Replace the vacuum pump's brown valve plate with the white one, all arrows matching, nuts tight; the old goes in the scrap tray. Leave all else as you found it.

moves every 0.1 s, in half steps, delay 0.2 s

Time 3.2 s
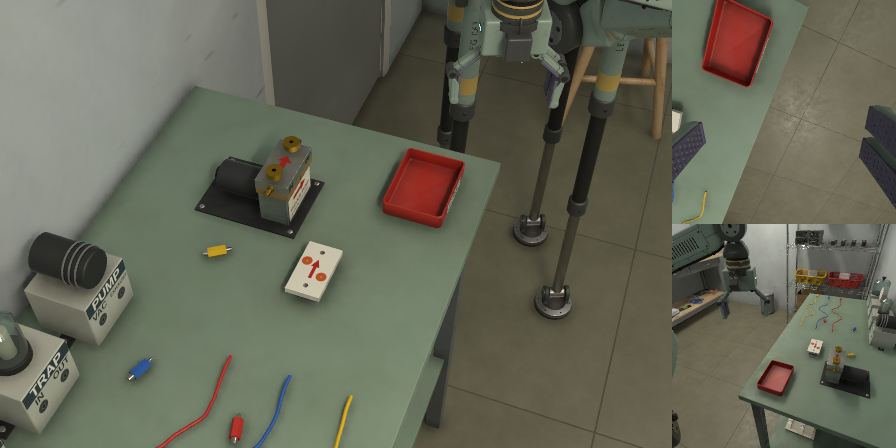C549 R556701487500600500600500501120e637676503

hold
R476502506500508500460
R448506512500516500460
R420510518500526500460
R405512523500534500460
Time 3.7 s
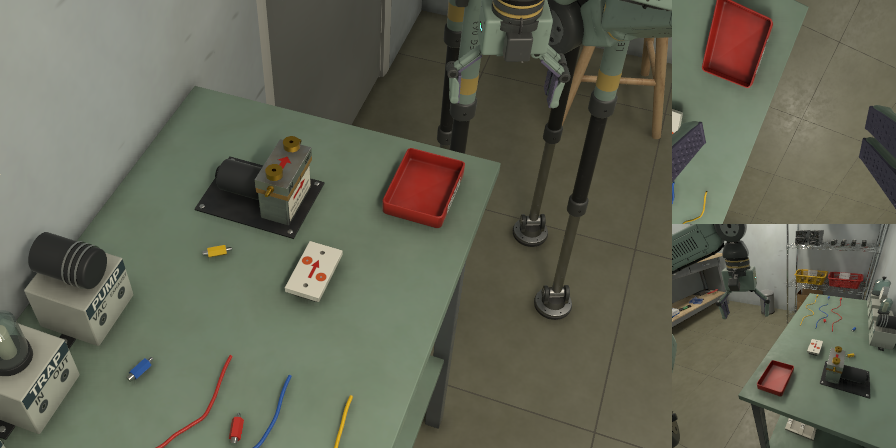C549 R554701488500600500600500499120e636676503

R398512526500540500460
R396512527500542500460e405498474
R395514525499544503460e405500479
R395514525499546503463
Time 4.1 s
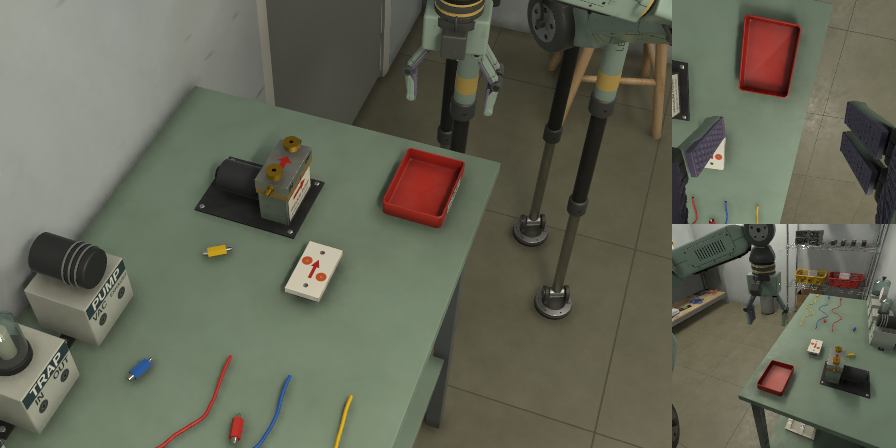C549 R535703492501600500597500476091e619675496

R395516525501546502500
R393516526501546502500
R393518526499544503500
R401518524498540501500
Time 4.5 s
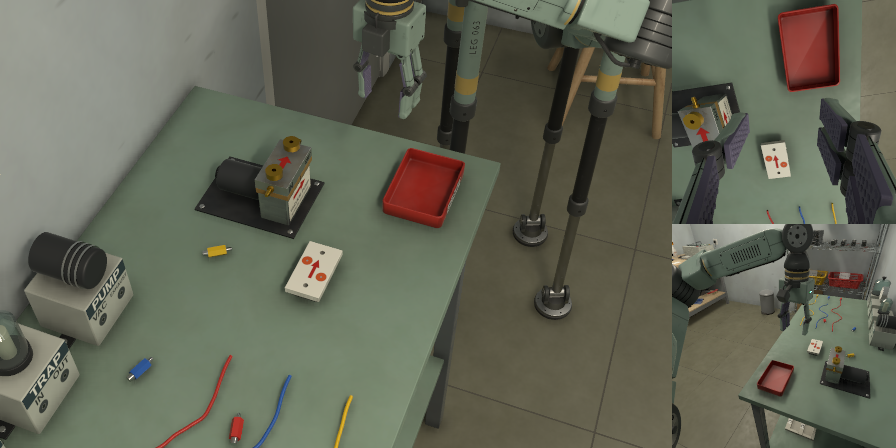C549 R514706498500600500584500446054e598676492

R411518522500534500500
R425518518501528502500
R449520509499518503500
R469522505499510503500
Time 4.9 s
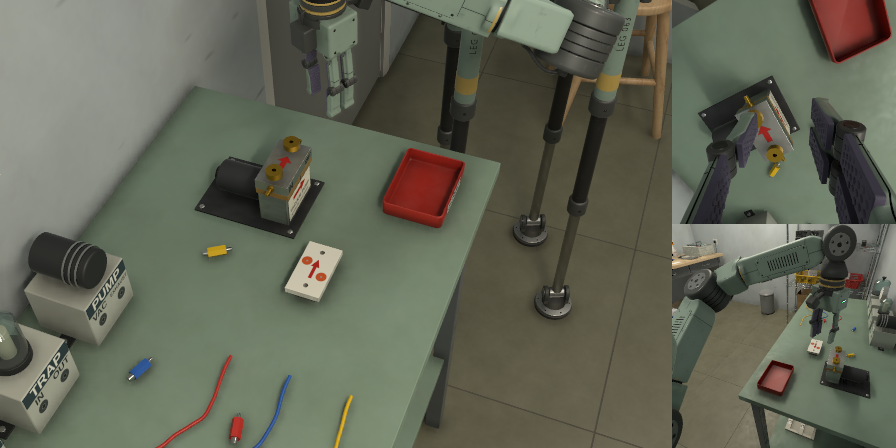C549 R492710503501600500565500424045e576679493

R487514501
hold
R500500500
hold
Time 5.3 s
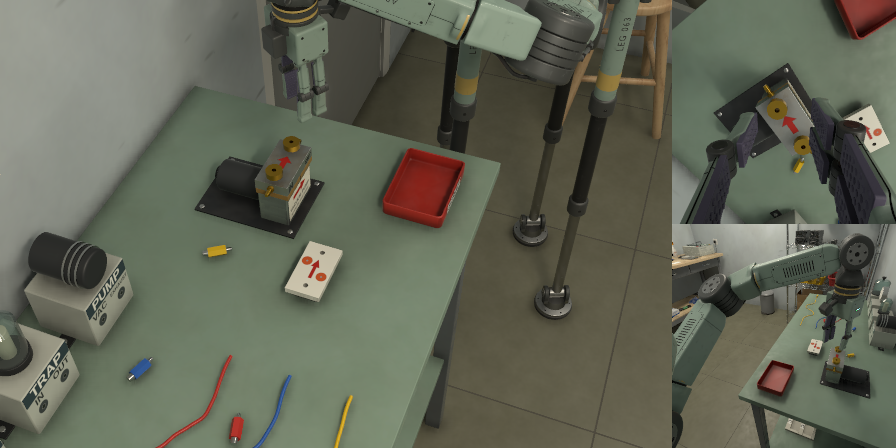C549 R485714504500600500558500418045e569682493

R500504500500504500500
R493522499500520500500
R484542498500540500500
R477556497500556500500
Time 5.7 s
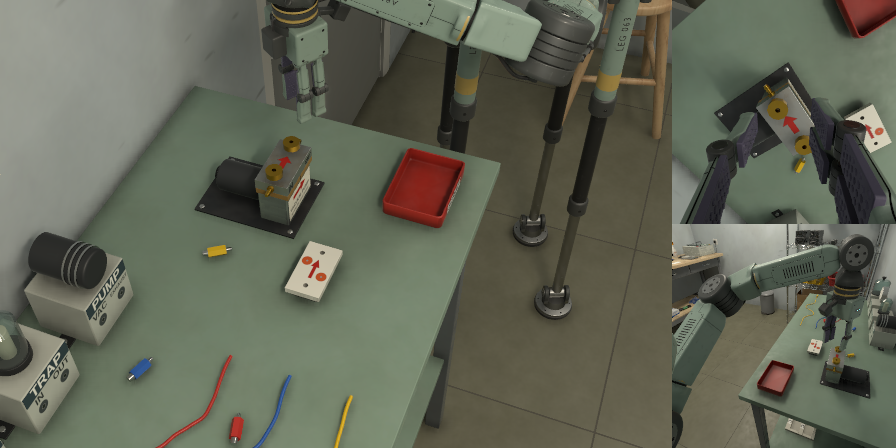C549 R485715505500600500556500417045e570682493

R477562497500560500500
R487560499500540500500
R496552500
R500538500500502500500
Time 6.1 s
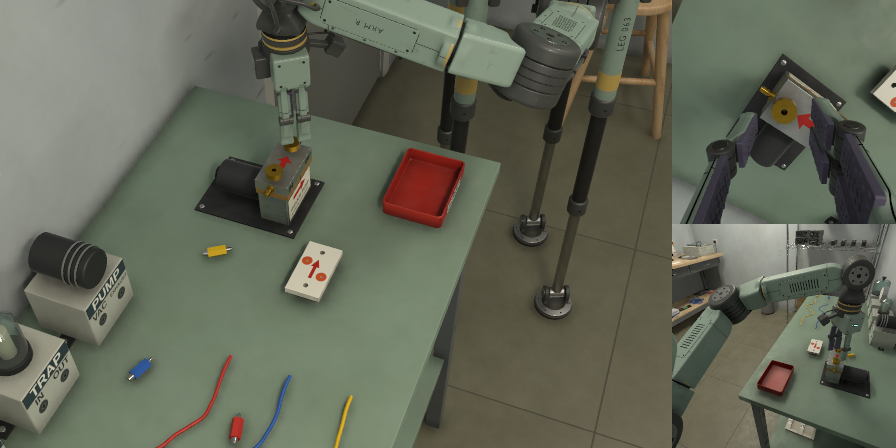C549 R480727504500600500521500402045e566690491

R500528500500500500468e506508495
R500516500e505502498
Re504496500
R500500500
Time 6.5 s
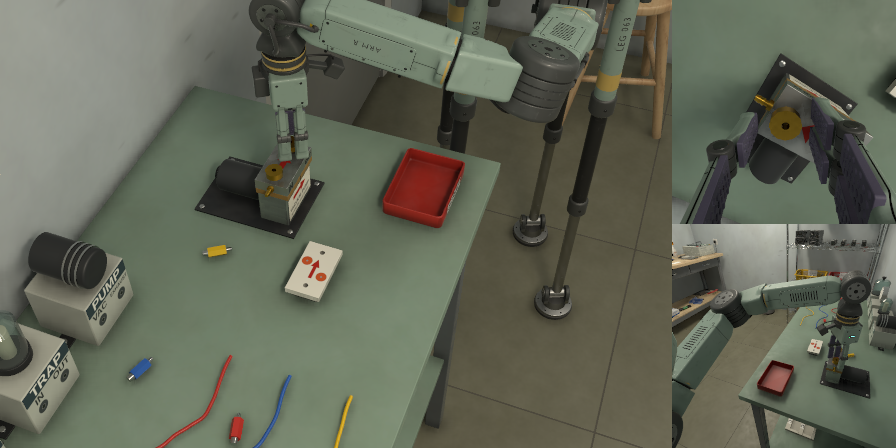C549 R480734504500600500518500402043e566694489

hold
hold
hold
hold
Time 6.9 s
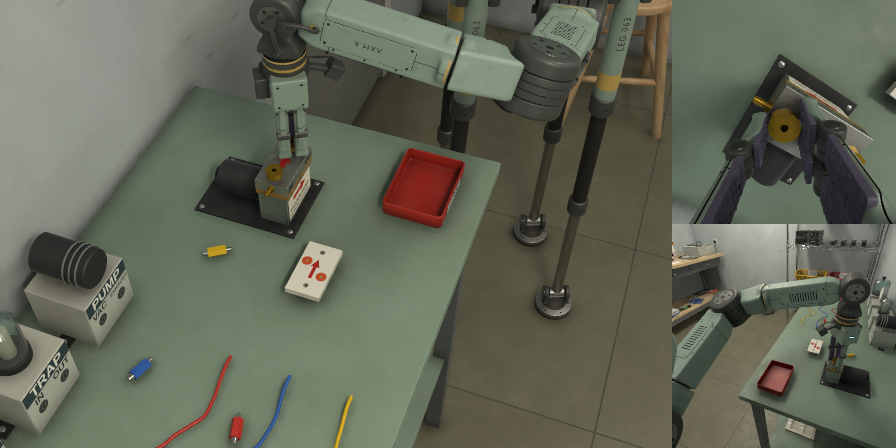C549 R480734504500600500518500402025e567694489

hold
hold
hold
hold
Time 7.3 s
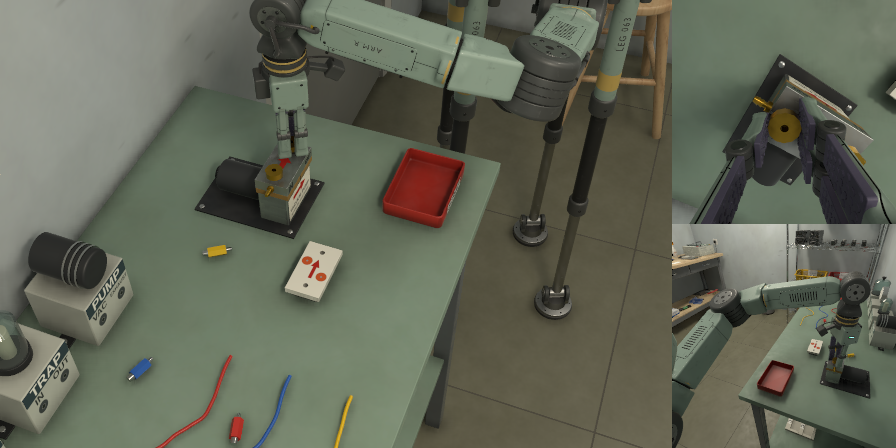C549 R480734504500600500518500402024e567694489

R500500500500454500500
R500500500500406500500
R498500501500384500500
R497500499500382500507
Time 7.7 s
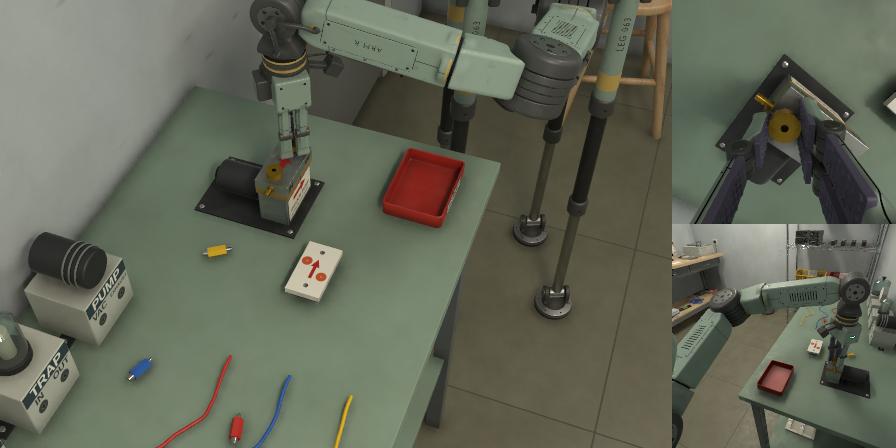C549 R480734504500600500538500408024e567693489

R497500499500382500500
R499500498500382500500e502490504
R499500498498382501500e501496502
R499500498498382501500e497504499
